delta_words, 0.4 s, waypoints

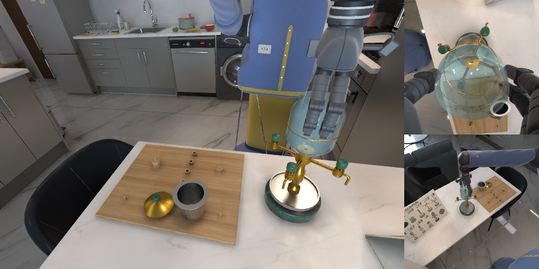R 242 245 390, 0 100 0, -41 0 -91, 101, tips 0 -63 177, 15 60 178, -15 60 178. Base. Camera 1343, -4 59 81, 100 7 0

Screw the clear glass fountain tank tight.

R right 1 tipaway 0 open 10t500494500i500506500m500506500 B500500500
